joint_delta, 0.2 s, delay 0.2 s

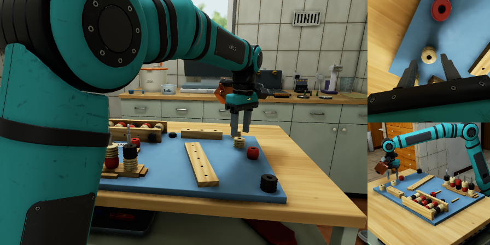R joints 30 13 84 0 82 -72, 697 -361 955, 0 0 -100, -67 74 0, 50. Camera -37 -218 1180, 96 6 -26, 6 -100 0

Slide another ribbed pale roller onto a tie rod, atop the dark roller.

R499502521500477500500
